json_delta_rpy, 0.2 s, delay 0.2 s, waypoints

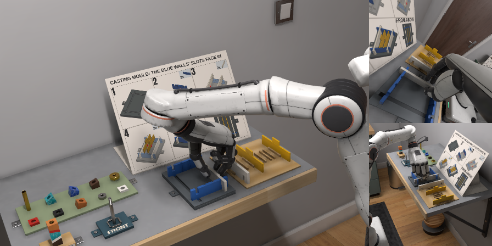R 513 185 55, 1 -6 -100, 0 -100 6, 18, tips 21 47 176, 33 86 178, 8 86 177, -14 57 93, -30 54 84. Camera -462 752 803, 79 -40 -47, -48 -87 -8

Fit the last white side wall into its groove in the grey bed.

{"arm": {"position": {"x": 8.8, "y": -28.0, "z": 31.5}, "thumb": {"thumb_x": 0.2, "thumb_y": 0.7, "thumb_z": 0.1}, "index": {"index_x": 0.0, "index_y": 0.1, "index_z": 0.0}, "middle": {"middle_x": -0.1, "middle_y": 0.3, "middle_z": 0.0}, "ring": {"ring_x": -0.2, "ring_y": 0.0, "ring_z": 0.3}, "little": {"little_x": 0.4, "little_y": 0.7, "little_z": 0.8}}}
